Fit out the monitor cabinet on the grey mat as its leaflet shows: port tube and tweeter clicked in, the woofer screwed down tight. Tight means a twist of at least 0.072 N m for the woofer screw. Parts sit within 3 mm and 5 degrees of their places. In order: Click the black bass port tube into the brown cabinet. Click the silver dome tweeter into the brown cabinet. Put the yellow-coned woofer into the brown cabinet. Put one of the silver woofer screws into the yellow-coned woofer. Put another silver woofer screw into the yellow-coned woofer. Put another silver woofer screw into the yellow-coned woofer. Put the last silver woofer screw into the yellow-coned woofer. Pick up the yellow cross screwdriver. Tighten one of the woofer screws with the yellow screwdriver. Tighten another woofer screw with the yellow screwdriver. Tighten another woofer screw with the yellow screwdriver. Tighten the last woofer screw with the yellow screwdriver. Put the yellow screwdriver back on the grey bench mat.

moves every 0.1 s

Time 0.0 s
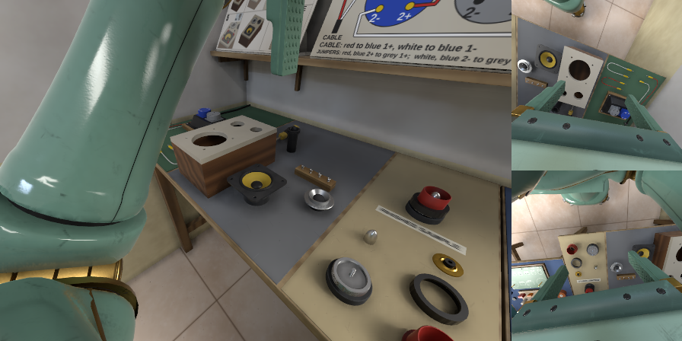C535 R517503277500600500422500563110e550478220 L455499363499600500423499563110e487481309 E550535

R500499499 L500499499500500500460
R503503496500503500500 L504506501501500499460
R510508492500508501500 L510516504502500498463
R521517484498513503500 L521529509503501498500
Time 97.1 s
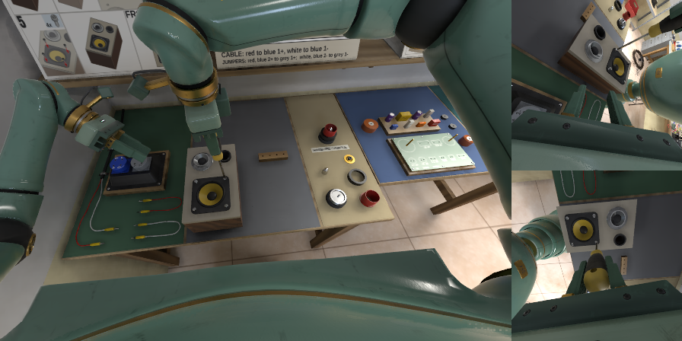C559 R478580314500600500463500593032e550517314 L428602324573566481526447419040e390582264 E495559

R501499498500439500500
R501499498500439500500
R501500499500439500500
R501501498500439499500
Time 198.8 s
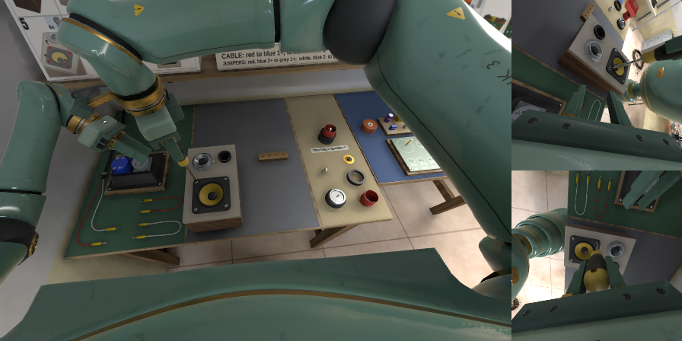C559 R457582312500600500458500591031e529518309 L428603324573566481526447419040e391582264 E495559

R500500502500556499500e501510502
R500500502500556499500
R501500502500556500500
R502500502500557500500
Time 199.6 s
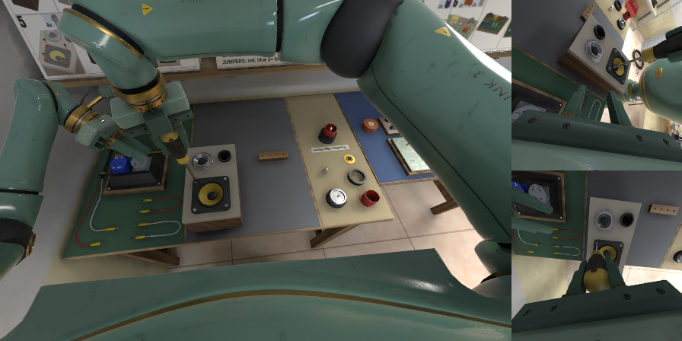C559 R458581313500600499594500535031e530523310 L428602324573566481526447419040e390582264 E495559

R503500500500556500500
R503500499500556500500
R502500499500556500500
R502500499500556500500
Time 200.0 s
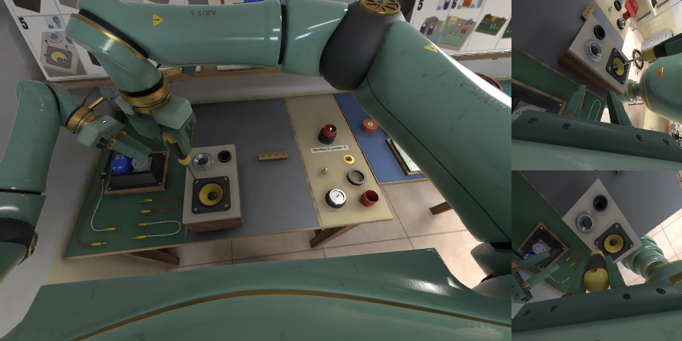C559 R458582313500600500589500455031e531528311 L428603324573566481526447419040e391582264 E495559

R502500498500556500500
R502500498500556500500e501515501
R501500498500556500500
R501500498500557500500
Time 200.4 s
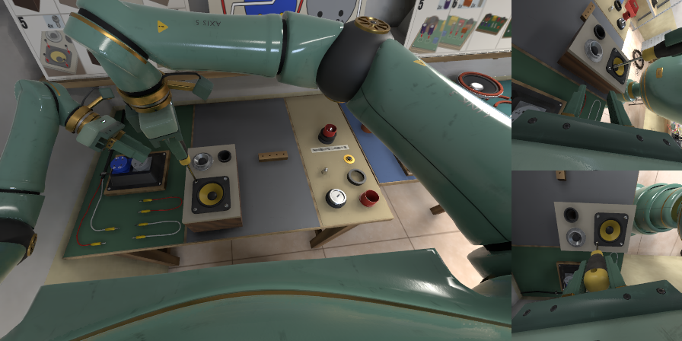C559 R459581312500600500538500407031e531533311 L428603324573566481526447419040e390582264 E495559

R500500497500553500500
R500500498500533500500
R500500499500512500500
hold
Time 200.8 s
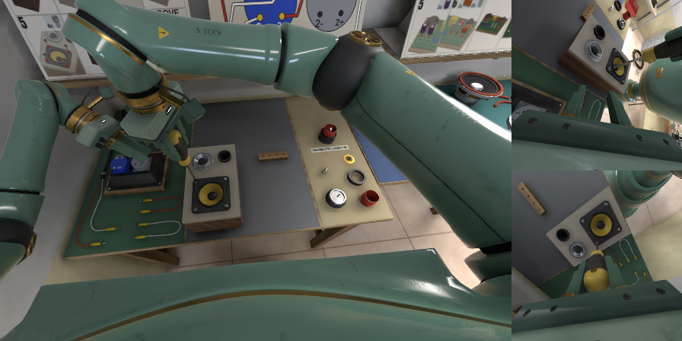C559 R459581312500600500478500402031e531536311 L428602324573566481526447419040e390582264 E495559

hold
R501498499
R501496500500496500500
R500496501500475500500
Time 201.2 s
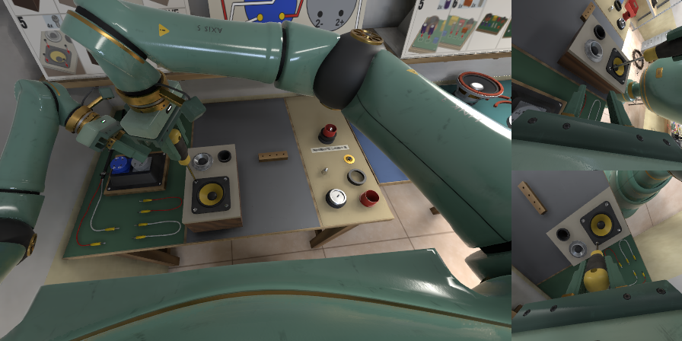C559 R459581312500600500480500402031e531536311 L428602324573566481526447419040e390582264 E495559

R500498502500452500500
R500499502500441500500
R500499502500439501500
R499499501500439501500
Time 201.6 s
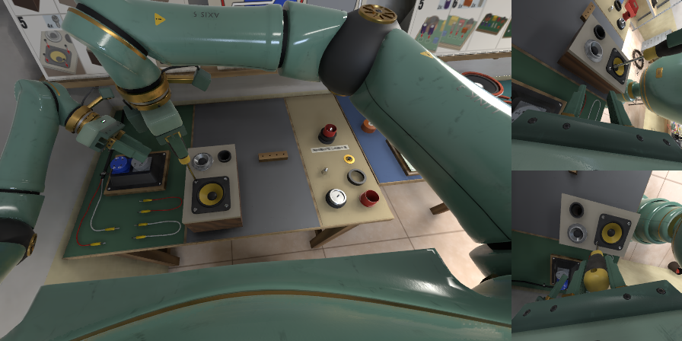C559 R459581313500600500564500423031e531530311 L428602324573566481526447419040e390582264 E495559

R498499501500439500500e500492499
R497499501500439500500
R497499500500439500500
R498499500501439501500
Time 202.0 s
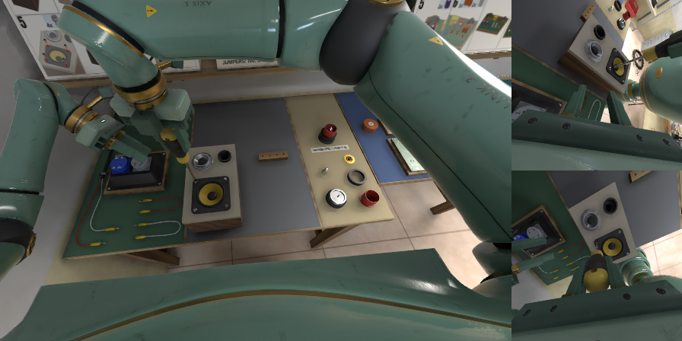C559 R458580313500600499599500490031e530526310 L428602324573566481526447419040e390582264 E495559

R498499498500439501500
R498499498500439500500
R498499498500439500500
R498499498500439500500
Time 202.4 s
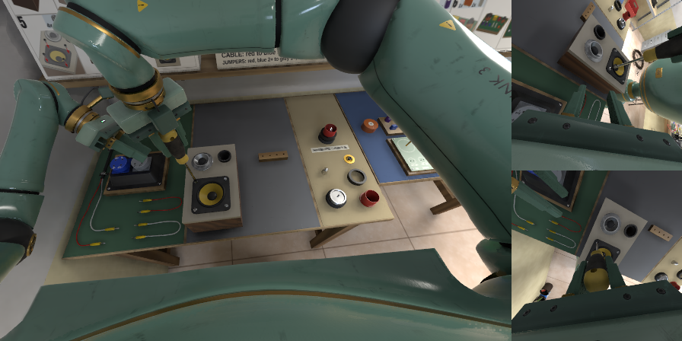C559 R457580313500600500562500578031e529521309 L428602324573566481526447419040e390582264 E495559

R499499497500439500500
R500499497500439500500
R501500497500439500500e500495499
R501499497500439500500
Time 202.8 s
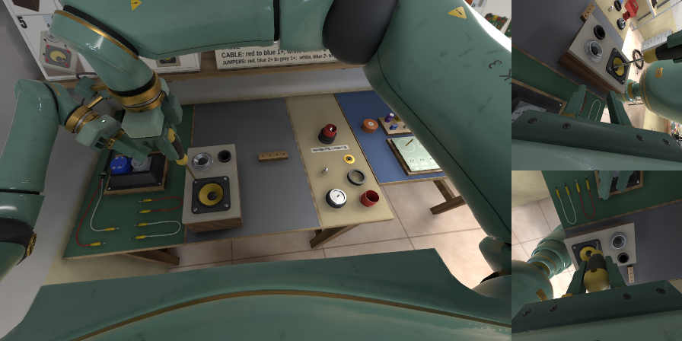C559 R457581311500600500477500597031e529518309 L428602324573566481526447419040e390582264 E495559

R501499497500439500500
R502499497500439500500
R502499497500439500500
R503501498500439500500
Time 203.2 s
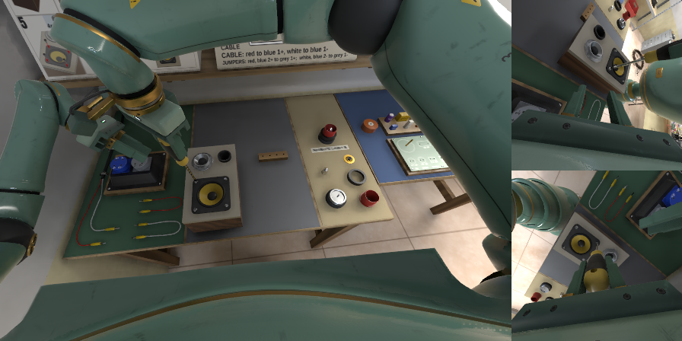C559 R457581310500600500410500544031e529515308 L428602324573566481526447419040e390582264 E495559

R503502499500447500500
R501502500500488500500e499504501
R499502500500533500500
R498501501500556500500
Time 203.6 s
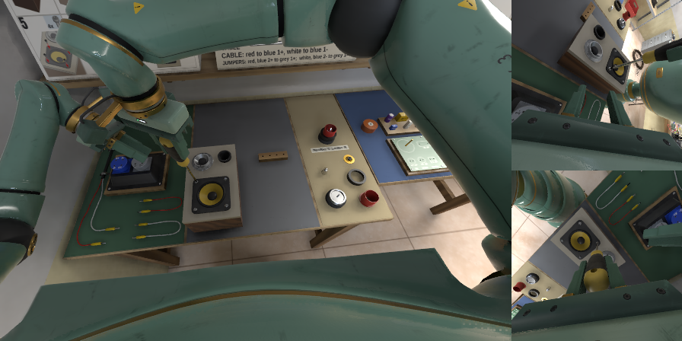C559 R458582311500600500411500545031e529516309 L428603324573566481526447419040e390582264 E495559

R498501502500561500500
R498501502500562500500
R499501502500562500500
R500501502500562500500e500509502
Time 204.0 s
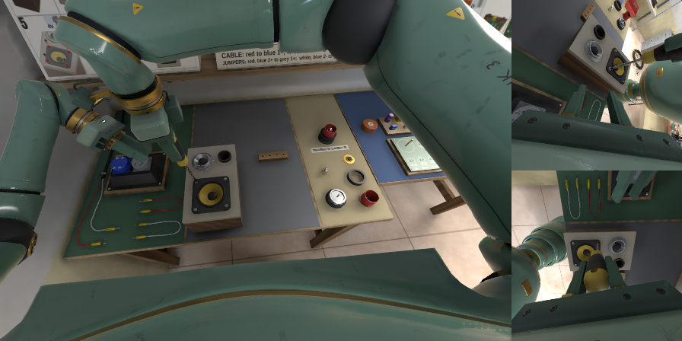C559 R457582312500600500479500598031e529518309 L428603324573566481526447419040e390582264 E495559

R500501502500562500500
R501501502500562500500
R502501502500562500500
R502501502500562500500e502513503
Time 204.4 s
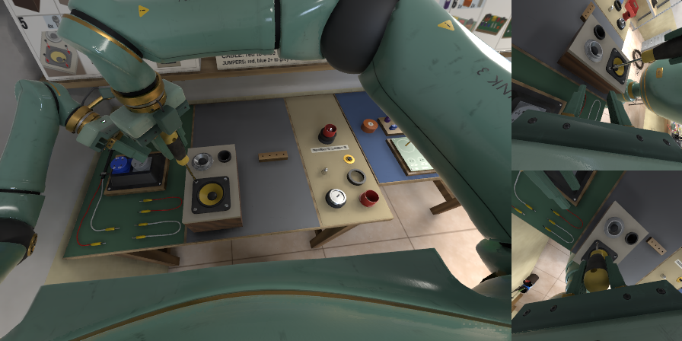C559 R457582313500600500563500578031e529521309 L428603324573566481526447419040e390582264 E495559

R502501502500562500500
R503501501500562500500
R503501501500561500500
R503501500500561500500
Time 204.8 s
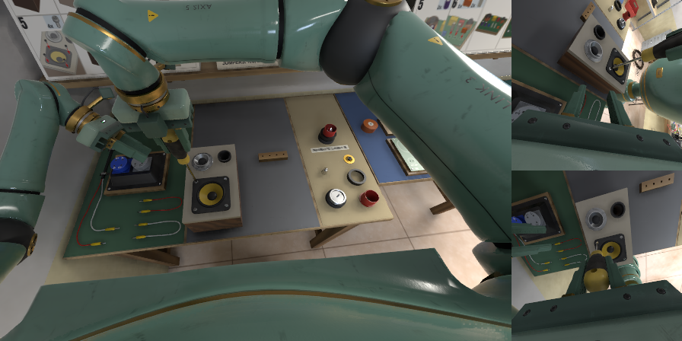C559 R458582313500600500600500500031e530526311 L428602324573566481526447419040e390582264 E495559

R503501499500562500500
R503501498500562500500
R502501498500561500500
R502501498500562500500e502516501
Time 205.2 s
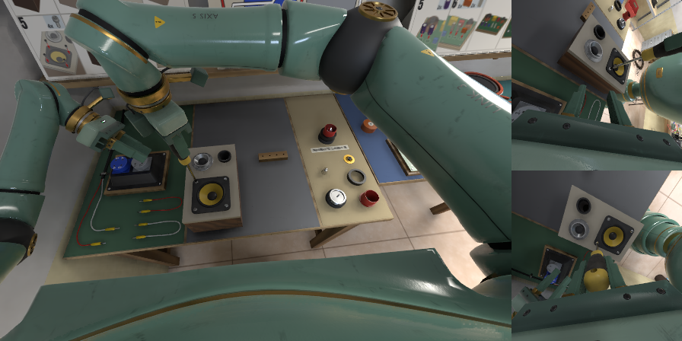C559 R459582313500600500571500429031e531529311 L428603324573566481526447419040e390582264 E495559

R502501498500562500500
R501501498500561501500
R500501498500557501500
R500501498500537500500
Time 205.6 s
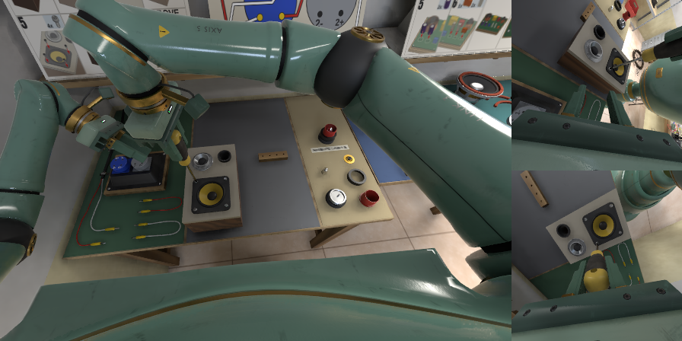C559 R459581312500600500484500401031e531535311 L428602324573566481526447419040e390582264 E495559

hold
R500501500500503500500
hold
hold
R500499500
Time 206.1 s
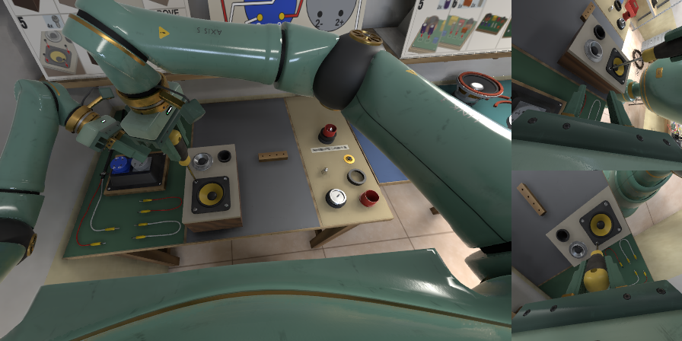C559 R459581312500600500478500402031e531536311 L428602324573566481526447419040e390582264 E495559

R500496500500495500500
R501496501500474501500
R501498501501452501500
R500499502500441500500
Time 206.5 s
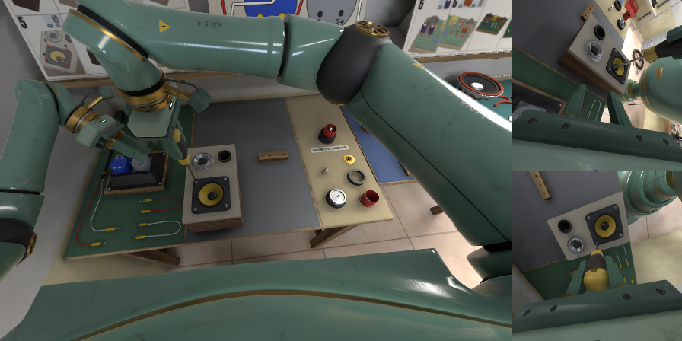C559 R459581312499600500513500401031e532533311 L428602324573566481526447419040e390582264 E495559

R499499502500439500500
R498499502500439500500e499490499
R498499501500439500500
R498499501500439500500
